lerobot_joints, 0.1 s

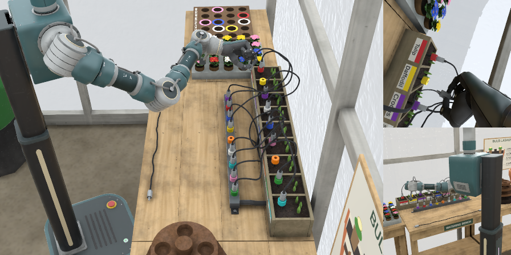R joints 49 7 -55 68 -32 -78 7, 725 -107 186, 33 -87 -36, 94 33 6, 2, tips 19 35 105, 18 58 107, 7 45 63, -10 43 55, -22 42 51. Torso joints 763. Base. Camera -40 -1353 1192, 28 69 -67, 92 -40 -3
{"j1.pos": 49.2, "j2.pos": 7.4, "j3.pos": -55.0, "j4.pos": 67.9, "j5.pos": -31.9, "j6.pos": -77.8, "j7.pos": 7.0, "grip.pos": 2, "thumb_x.pos": 19.1, "thumb_y.pos": 34.6, "thumb_z.pos": 105.4, "index_x.pos": 18.5, "index_y.pos": 57.9, "index_z.pos": 107.2, "middle_x.pos": 6.7, "middle_y.pos": 44.9, "middle_z.pos": 62.6, "ring_x.pos": -9.7, "ring_y.pos": 42.8, "ring_z.pos": 55.3, "little_x.pos": -21.7, "little_y.pos": 41.9, "little_z.pos": 50.8, "t1.pos": 762.5, "forward.pos": 0.0, "left.pos": 0.0, "turn_left.pos": 0.0}

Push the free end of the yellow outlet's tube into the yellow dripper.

{"j1.pos": 51.3, "j2.pos": 5.4, "j3.pos": -55.0, "j4.pos": 58.4, "j5.pos": -32.8, "j6.pos": -71.9, "j7.pos": 10.3, "grip.pos": 0, "thumb_x.pos": 21.1, "thumb_y.pos": 52.3, "thumb_z.pos": 94.6, "index_x.pos": 21.7, "index_y.pos": 40.4, "index_z.pos": 96.2, "middle_x.pos": 6.7, "middle_y.pos": 44.9, "middle_z.pos": 62.7, "ring_x.pos": -10.0, "ring_y.pos": 43.3, "ring_z.pos": 55.8, "little_x.pos": -21.3, "little_y.pos": 41.9, "little_z.pos": 51.1, "t1.pos": 762.5, "forward.pos": -0.1, "left.pos": -0.1, "turn_left.pos": 0.0}
